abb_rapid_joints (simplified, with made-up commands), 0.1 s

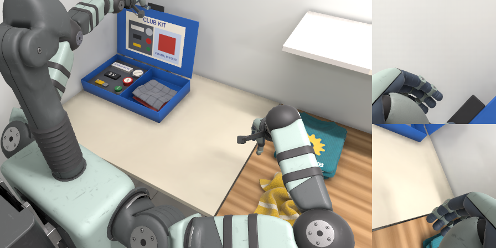R joints 139 64 65 115 62 -15 -68, 468 -241 194, 0 -1 -100, 81 59 -1, 39, tips 13 13 105, 18 65 106, 3 65 105, -11 65 102. L joints 132 13 -21 52 -19 3 3, 768 394 339, 67 6 -74, -74 -7 -67, 32, tips 13 -17 104, 18 -61 105, 4 -62 105, -10 -62 102. Torso joints 639. Base. Camera -117 -429 853, 57 43 -70, 59 -81 -1
T_ROB_R: MoveAbsJ [138.5,63.8,64.5,115.3,61.8,-15.4,-68.2], v10, fine, tool0;
T_ROB_R: g_MoveTo 38.8;
T_ROB_R: Set_thumb [12.8,13.5,104.7];
T_ROB_R: Set_index [17.9,65.1,105.7];
T_ROB_R: Set_middle [3.4,64.7,105.3];
T_ROB_R: Set_ring [-10.7,65.2,102.2];
T_ROB_L: MoveAbsJ [131.6,13.1,-21.4,52.3,-19.4,2.8,3.5], v10, fine, tool0;
T_ROB_L: g_MoveTo 31.6;
T_ROB_L: Set_thumb [12.8,-17.4,104.2];
T_ROB_L: Set_index [18.0,-61.4,105.5];
T_ROB_L: Set_middle [3.6,-61.7,104.9];
T_ROB_L: Set_ring [-10.3,-62.1,102.0];
Set_torso [638.6];
Set_base [0.0,0.0,0.0];

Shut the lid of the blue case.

T_ROB_R: MoveAbsJ [138.7,63.9,64.6,115.4,61.9,-15.4,-68.1], v10, fine, tool0;
T_ROB_R: Set_thumb [12.9,13.3,104.6];
T_ROB_R: Set_index [17.6,65.5,105.3];
T_ROB_R: Set_middle [3.3,64.6,105.7];
T_ROB_R: Set_ring [-10.8,65.0,101.9];
T_ROB_L: MoveAbsJ [123.8,14.8,-19.2,40.5,-18.3,-0.8,5.2], v500, fine, tool0;
T_ROB_L: g_MoveTo 31.4;
T_ROB_L: Set_thumb [12.8,-17.3,104.2];
T_ROB_L: Set_index [18.0,-60.6,105.5];
T_ROB_L: Set_middle [3.5,-62.5,104.9];
T_ROB_L: Set_ring [-11.0,-62.8,102.8];
Set_base [0.2,0.0,0.0];
